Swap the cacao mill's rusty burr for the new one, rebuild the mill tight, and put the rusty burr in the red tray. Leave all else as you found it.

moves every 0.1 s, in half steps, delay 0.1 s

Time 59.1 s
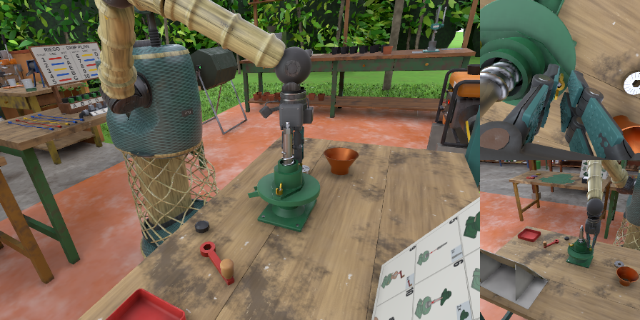C524 R532580423500600500532500595014e429465449

hold
hold
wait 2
R500500500
R500494500
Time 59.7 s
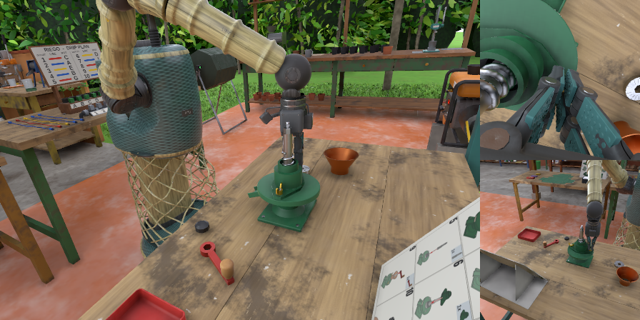C524 R532582423500600500530500595003e430466448

R500490500
R501486503
R501490503
R500496500
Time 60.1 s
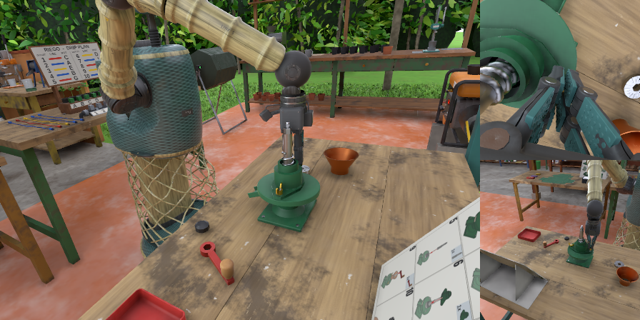C524 R532580423500600500530500595003e429465449

hold
hold
hold
R501482503
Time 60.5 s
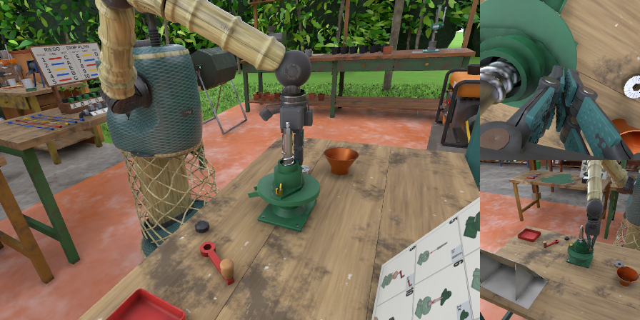C524 R532580423500600500530500595003e429465449

R505466503500504500500
R517468506500516500500
R531484510500532500500
R550512515499552502500e557508534
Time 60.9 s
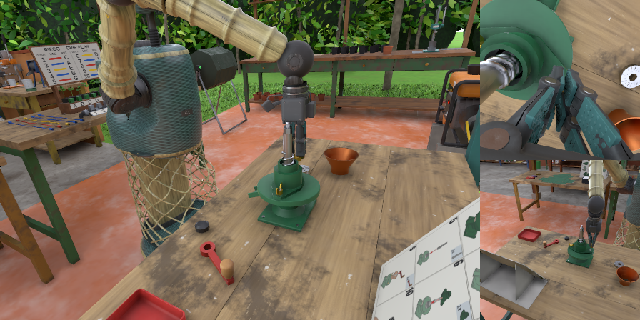C524 R535575424500600501538499592003e430463451

R568536519499568502500e582524542
R580562523498578499500e597536548
R584576525499582497500
R579582525499578497500
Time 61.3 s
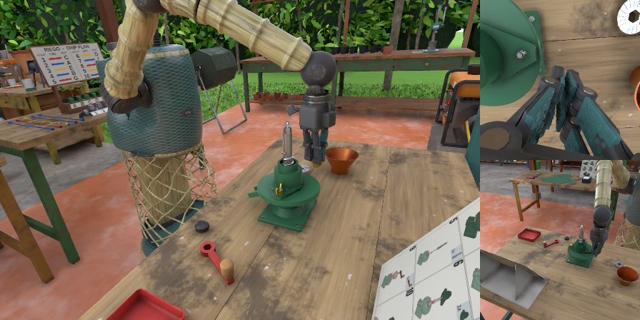C524 R550584428499600500580500560003e447468460

R570582520498570499500
R550572515498552499500
R531560508499534497500
R514544502499518497500
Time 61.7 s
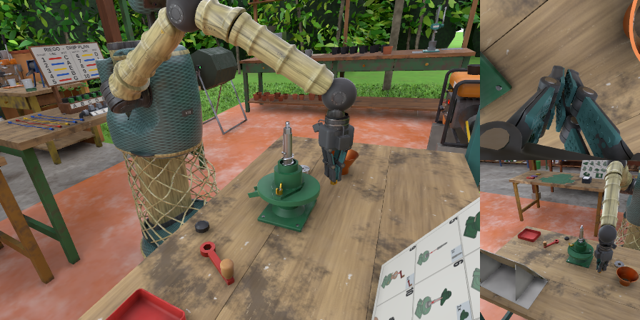C524 R564601432499600500598501517003e466481469

R506532501
R501520503500502500500
hold
hold
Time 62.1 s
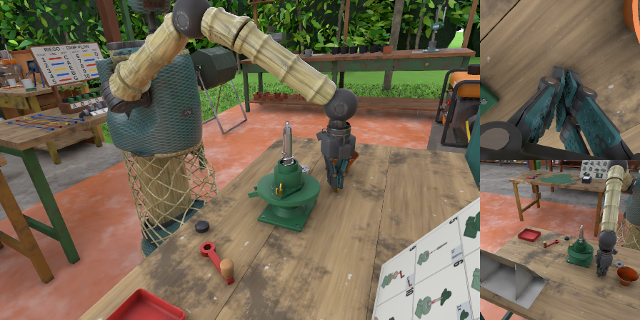C524 R565607433500600500599500511003e469486470

R500500500
hold
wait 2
R500500500500500500510
R500500500500500500507
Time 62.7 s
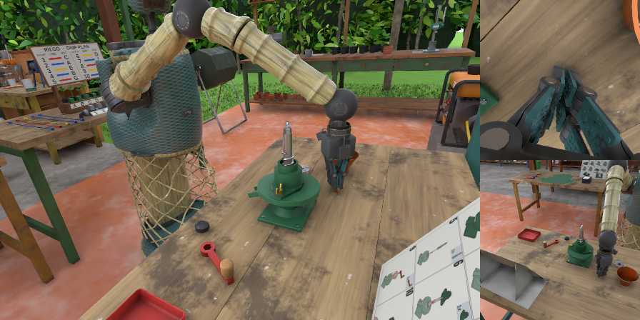C524 R565607433500600500599500511003e469486470

hold
hold
hold
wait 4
R498498499
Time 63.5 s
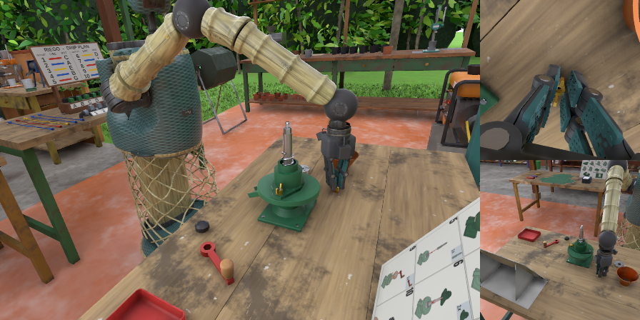C524 R565607432500600500599500511013e469486470

hold
hold
hold
R499482502500498500500
R495458497500492500527
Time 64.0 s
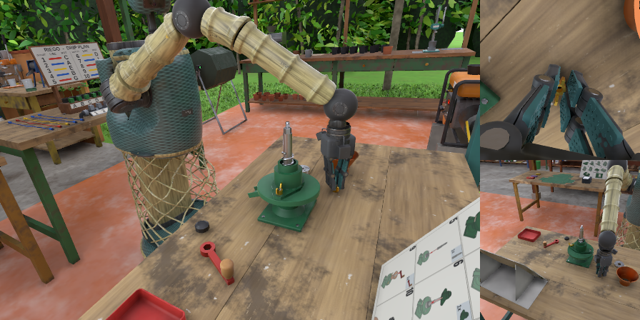C524 R565607432500600500599500511013e469486470

R482430487500474500500
R469412476500456500500
R461394466500440500500
R454386462502428501500e421452456
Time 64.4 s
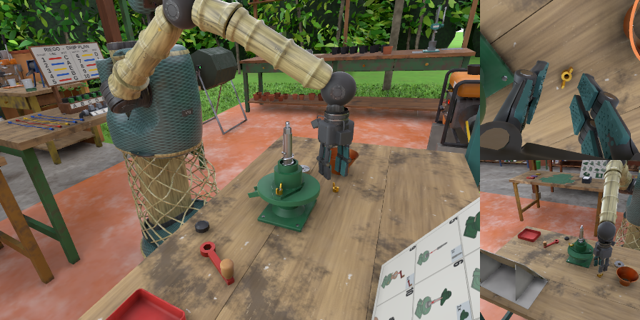C524 R561593430500600499595500530040e462478468

R452386461502426501500e419458452
R451388459499426502500e421462458
R453386460499424502500
R452386461499424502500
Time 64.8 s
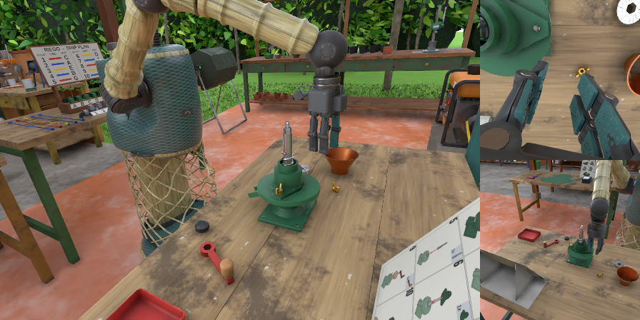C524 R551568421500600500565500576040e445467459

R446394456499418502500
R441406452501410503500
R436436447502402501500e425508444
R436468445502398501500e426520438
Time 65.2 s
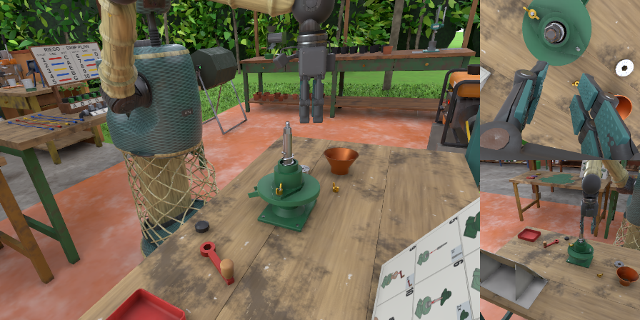C524 R538543410500600500498500600040e423463447

R436508445499400502500e433532437
R440540449499406502500
R453576460500424500500
R467602471500446500500
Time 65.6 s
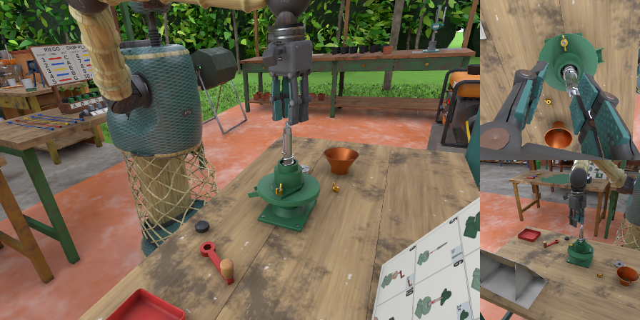C524 R525545400500600500436500577040e412468437

R477610482499464502500e486548460
R484600488500474500500
R488574492500480500500
R492550494500488500500
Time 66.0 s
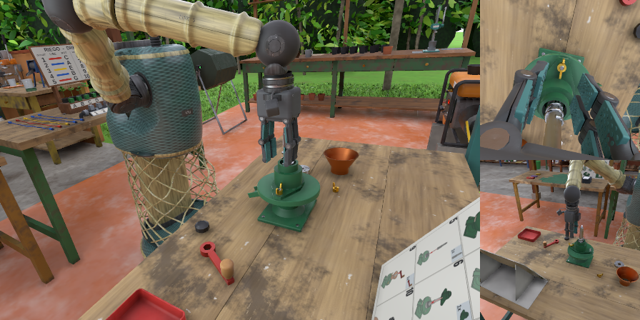C524 R519568395500600500415500553040e408479428

R496526498500494500500
hold
hold
hold
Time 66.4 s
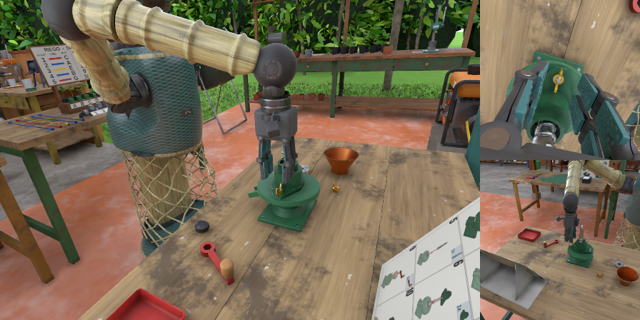C524 R518575394500600500412499547040e408482426

hold
hold
R502518501500500500474
R503538499
R503544499500498500500
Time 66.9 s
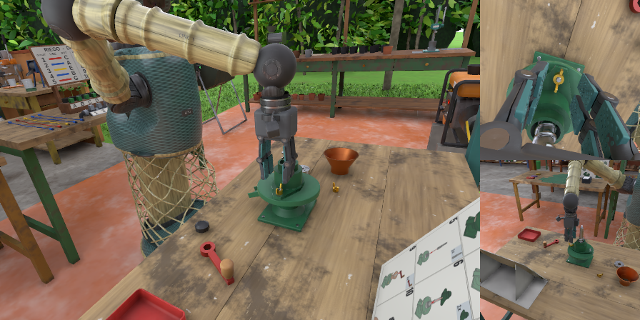C524 R518576394500600500412500547038e408482426

R500538500e503518490
R499522502e499512493
Re499504497
hold
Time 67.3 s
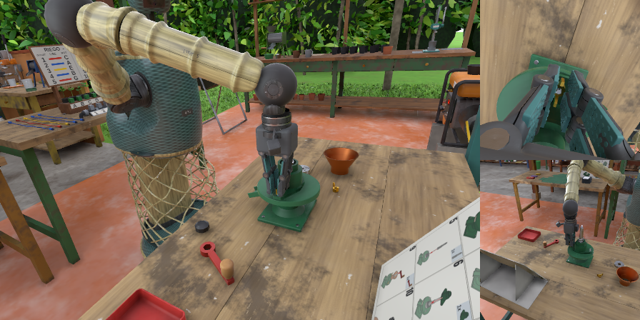C524 R518584394500600500412500547014e409486424

R500498500500500500486
hold
hold
hold
